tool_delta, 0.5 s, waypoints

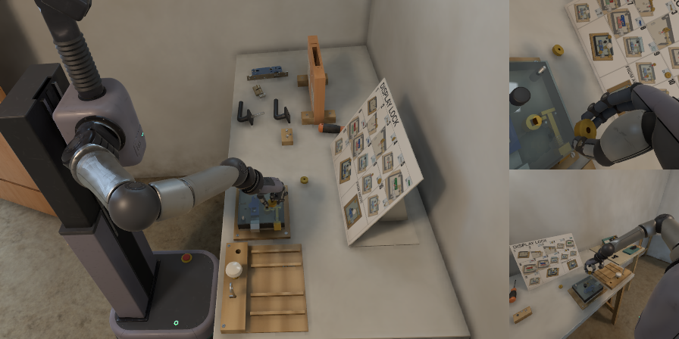R -28 872 746, 1 100 -1, 91 -1 41, 17, tips 13 24 104, 19 54 105, 5 55 105, -9 36 47. Base. Camera 1778, -6 70 71, 100 9 0

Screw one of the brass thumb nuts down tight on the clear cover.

R530417514500500464486t501519493i499491497m500490496r500500500 B500500500
